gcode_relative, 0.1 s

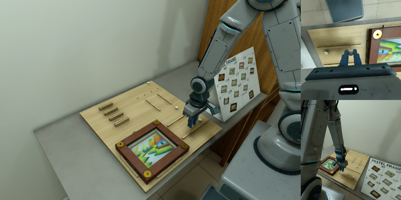R 388 10 99, 1 -1 -100, 13 99 -1, 15. Base. Camera 140 612 731, 49 -60 -63, -75 -66 4

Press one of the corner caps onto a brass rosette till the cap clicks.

G91 G1 X-4.1 Y17.1 Z3.1 A0.0 B0.0 C0.0 S0.0
